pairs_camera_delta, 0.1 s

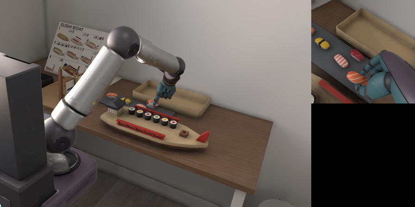R 2 -11 1400, -44 84 32, 22 -24 94, 9, tips 15 29 125, 16 63 126, 6 44 68, -10 41 61, -21 40 55. Base. Camera 721, 10 -88 -46

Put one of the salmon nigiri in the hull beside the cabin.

position x=-14 y=-3 z=-18 rotation rx=-1.3 ry=+11.0 rz=+5.7 grip=-9 thumb thumb_x=+1 thumb_y=+5 thumb_z=-1 index index_x=+1 index_y=-4 index_z=-1 middle middle_x=+0 middle_y=+0 middle_z=+1 ring ring_x=+0 ring_y=+0 ring_z=+0 little little_x=+0 little_y=+0 little_z=+0 | base forward=+0 left=+0 turn_left=+0.0
